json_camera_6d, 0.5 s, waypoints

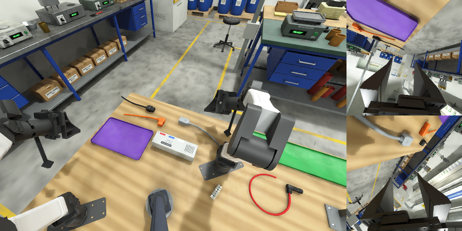R 180 -22 691, -67 -12 73, -73 -8 -68, 62. L -418 63 582, 26 -18 95, -96 -8 25, 56. Camera 640, 0 -63 -77
{"right": {"position": [0.180, -0.022, 0.691], "rotation": [-0.144, 0.989, 0.036, -0.730, -0.082, -0.679], "gripper": 0.062}, "left": {"position": [-0.418, 0.063, 0.582], "rotation": [-0.028, 0.981, 0.191, -0.964, -0.077, 0.254], "gripper": 0.056}}

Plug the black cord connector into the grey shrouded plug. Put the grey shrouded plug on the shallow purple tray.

{"right": {"position": [0.152, -0.029, 0.689], "rotation": [0.126, 0.986, 0.106, -0.725, 0.165, -0.669], "gripper": 0.062}, "left": {"position": [-0.359, -0.053, 0.614], "rotation": [-0.505, 0.803, 0.317, -0.681, -0.597, 0.424], "gripper": 0.056}}
